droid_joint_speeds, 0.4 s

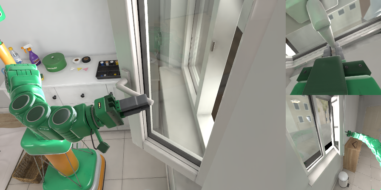R joints 69 6 -11 18 -57 -24 6, 693 -404 1512, 97 15 17, -14 -23 96, 17. Camera 707 -768 1906, -3 71 -71, 100 -2 -6

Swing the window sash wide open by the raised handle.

[0.17, 0.18, 0.09, -0.19, -0.23, -0.13, 0.42, 0.87]
